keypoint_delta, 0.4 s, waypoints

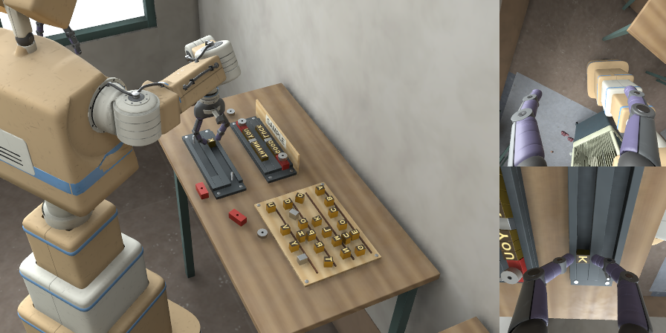R -117 1207 1432, 0 100 0, -91 0 -41, 26, tips 0 -22 146, 0 21 146. L -559 963 1576, 0 100 0, 85 0 -52, 126, tips 0 75 146, 0 -74 147. Base. Camera 1239, 0 68 73, 100 0 0

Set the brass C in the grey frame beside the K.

R543475464504501501496501499t500500500i500501500 L500500500500500500500500500 B500500500
